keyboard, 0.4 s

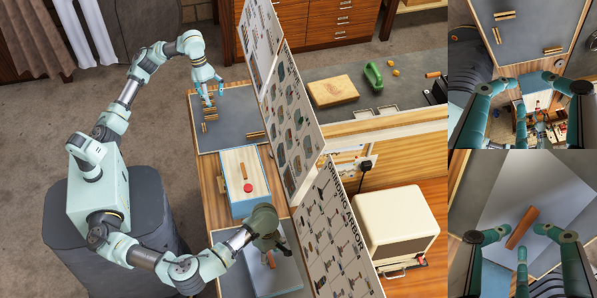R 54 1447 637, 4 100 -2, -96 4 -29, 45, tips 0 -30 147, 26 15 147, -26 15 147. L -138 1298 1227, 19 93 -31, 85 0 52, 57, tips 0 45 146, 17 -9 146, -39 -25 145. Base. Camera 1527, -5 80 60, 100 7 0

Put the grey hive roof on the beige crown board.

R> d1 f2 i1 e5 j2
